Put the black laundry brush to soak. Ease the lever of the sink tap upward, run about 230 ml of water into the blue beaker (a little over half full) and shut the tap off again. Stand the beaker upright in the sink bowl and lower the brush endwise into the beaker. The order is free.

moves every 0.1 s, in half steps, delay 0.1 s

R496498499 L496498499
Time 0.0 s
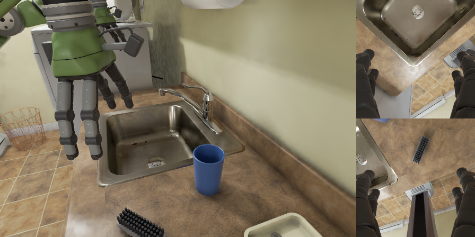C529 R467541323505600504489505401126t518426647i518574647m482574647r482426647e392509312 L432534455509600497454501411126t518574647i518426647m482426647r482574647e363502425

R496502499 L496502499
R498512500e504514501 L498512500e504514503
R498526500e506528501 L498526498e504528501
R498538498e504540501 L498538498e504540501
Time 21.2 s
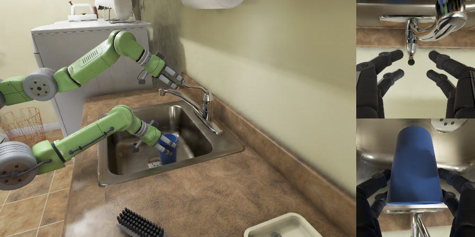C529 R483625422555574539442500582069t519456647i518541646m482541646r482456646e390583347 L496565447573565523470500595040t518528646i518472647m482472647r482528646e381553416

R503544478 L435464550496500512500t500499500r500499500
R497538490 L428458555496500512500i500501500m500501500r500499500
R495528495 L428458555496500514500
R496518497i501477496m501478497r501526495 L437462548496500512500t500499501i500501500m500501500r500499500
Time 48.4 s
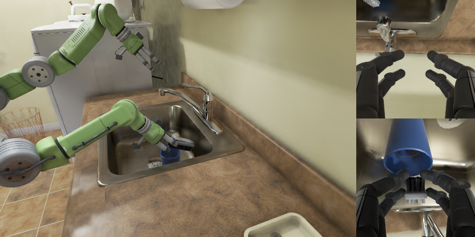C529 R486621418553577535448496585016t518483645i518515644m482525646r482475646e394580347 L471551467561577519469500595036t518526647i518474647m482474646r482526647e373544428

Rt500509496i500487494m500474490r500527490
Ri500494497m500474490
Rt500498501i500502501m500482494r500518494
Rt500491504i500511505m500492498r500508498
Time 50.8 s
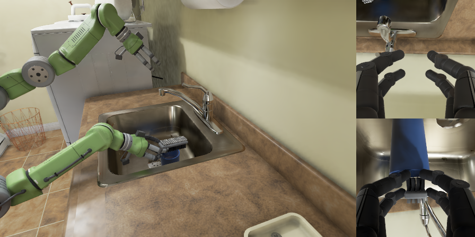C529 R477623412569556545447497585014t518485644i518515644m482525646r482475646e375598333 L471551467561577519469500595036t518526647i518474647m482474646r482526647e373544428

R498462498494500511500t500510496
R500452498492502515500t500504498i500493497
R498452498490502515500t500499500i500500501m500480493r500521493
R496456499490500513500t500493503i500510504m500490497r500510497
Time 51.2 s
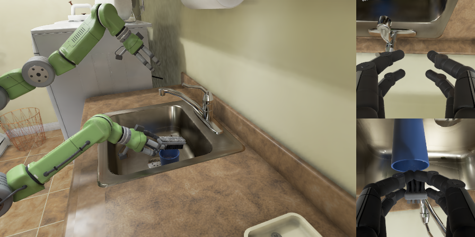C529 R476618411566561543448497585000t518492642i518504640m482524646r482476646e378596335 L471551467561577519469500595036t518526647i518474647m482474646r482526647e373544428

R496464497492500511500t500490504i500515505m500496499r500504499
R498474498495500507500t500495502i500507503m500489497r500511497
R500486498497500506500t500506497i500492497m500479493r500521493
R500490498t500513494i500482492m500473489r500527489
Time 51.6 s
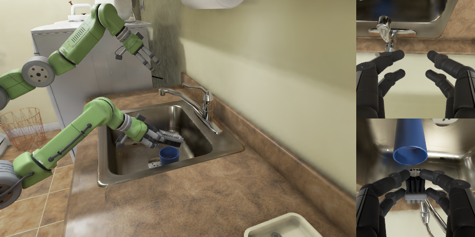C529 R475610411561569539448498586014t518484645i518514644m482525646r482475646e382591339 L471551467561577519469500595036t518526647i518474647m482474646r482526647e373544428

Rt500510496i500485493m500474490r500527490
Ri500493497m500474490
Rt500499500i500500501m500480493r500520493
Rt500493503i500509504m500490498r500510498
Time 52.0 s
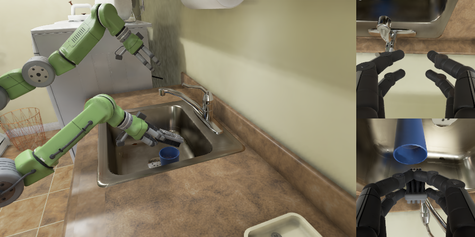C529 R476609411559571538448497585000t518492642i518504640m482524646r482476646e383590340 L471551467561577519469500595036t518526647i518474647m482474646r482526647e373544428

Rt500489504i500514505m500496499r500504499
Rt500496502i500506502m500488497r500512497
Rt500507497i500491496m500478492r500522492
Rt500513495i500483492m500473490r500527490
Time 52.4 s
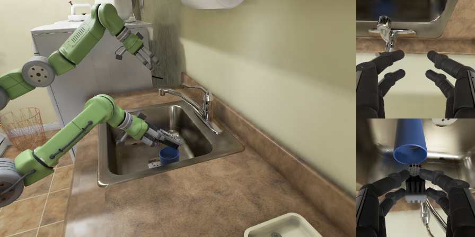C529 R476609411559571538448497585015t518483645i518514644m482525646r482475646e383590340 L471551467561577519469500595036t518526647i518474647m482474646r482526647e373544428

hold
Rt500503498i500495497m500475490r500525490
Rt500496501i500505502m500485495r500515495
Rt500489504i500514505m500495499r500505499
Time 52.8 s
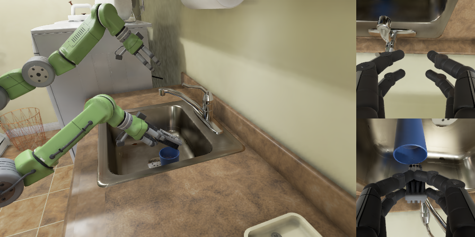C529 R476609411559571538448497585000t518492642i518504640m482524646r482476646e383590340 L471551467561577519469500595036t518526647i518474647m482474646r482526647e373544428

Ri500514505m500496499r500504499
Rt500498501i500503502m500488497r500512497
Rt500510496i500488495m500478492r500522492
Rt500514494i500481491m500473489r500527489
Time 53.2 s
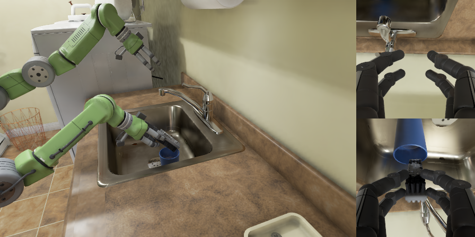C529 R476609411559571538448497585018t518483645i518516645m482525646r482475646e383590340 L471551467561577519469500595036t518526647i518474647m482474646r482526647e373544428

Rt500510496i500486494
Rt500504498i500494497m500474490r500526490
Rt500499501i500501501m500481494r500519494
Rt500492503i500510504m500491498r500509498
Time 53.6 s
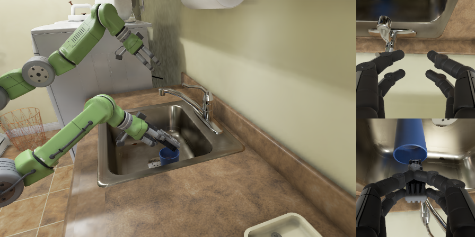C529 R476609411559571538448497585000t518492642i518504640m482524646r482476646e383590340 L471551467561577519469500595036t518526647i518474647m482474646r482526647e373544428

Rt500489504i500515505m500496499r500504499
Rt500496501i500506502m500488497r500512497
Rt500507497i500491496m500478492r500522492
Rt500513494i500482492m500473489r500527489
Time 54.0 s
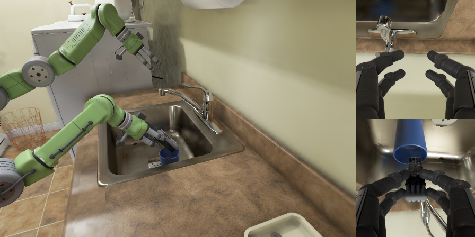C529 R476609411559571538448497585016t518483645i518515644m482525646r482475646e383590340 L471551467561577519469500595036t518526647i518474647m482474646r482526647e373544428

Rt500510496i500486494r500527490
Rt500504498i500493497m500474490r500526490
Rt500499501i500501501m500481494r500519494
Rt500492504i500511505m500491498r500509498
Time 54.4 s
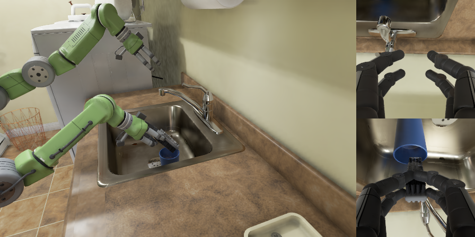C529 R476609411559571538448497585000t518492641i518504640m482524646r482476646e383590340 L471551467561577519469500595036t518526647i518474647m482474646r482526647e373544428

Rt500489504i500515505m500496499r500504499
Rt500496501i500506502m500488497r500512497
Rt500508496i500490495m500478492r500522492
Rt500513494i500482492m500473489r500527489
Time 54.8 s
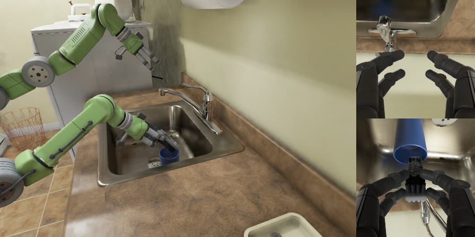C529 R476609411559571538448497585016t518483645i518515644m482525647r482475646e383590340 L471551467561577519469500595036t518526647i518474647m482474646r482526647e373544428

Rt500510496i500486494r500527490
Rt500504499i500494498m500474490r500526490
Rt500499501i500501501m500481494r500519494
Rt500492503i500510504m500491498r500509498
